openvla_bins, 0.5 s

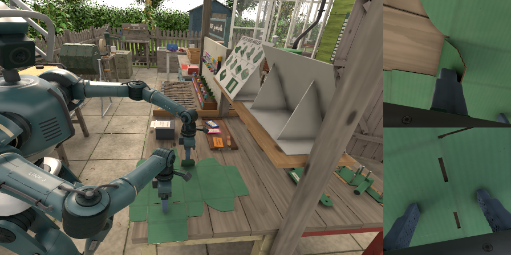R -103 284 792, -4 88 48, 11 48 -87, 80. L -18 143 961, -4 91 40, 14 40 -90, 0. Base. Camera 648, 5 -88 -48

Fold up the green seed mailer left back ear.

128 128 128 128 128 128 185 124 145 111 138 128 128 1 128 128 128
